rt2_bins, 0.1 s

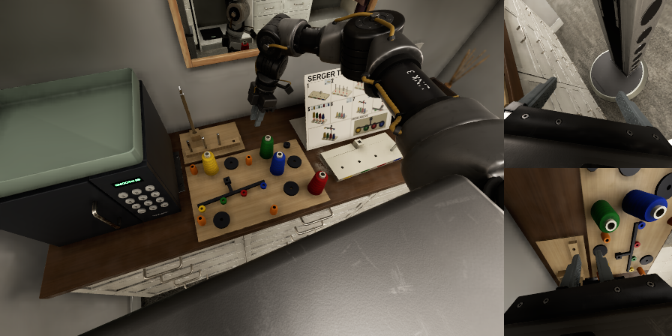R 634 -249 1073, -3 25 -97, -100 -5 2, 27. L 123 201 910, -9 -66 -75, -57 65 -51, 110. Base. Head -22 57. Camera 115 -26 1624, 50 -20 -84, -37 -93 0

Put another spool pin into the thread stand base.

0 135 145 124 131 127 118 192 128 128 128 128 128 128 0 128 128 128 128 128
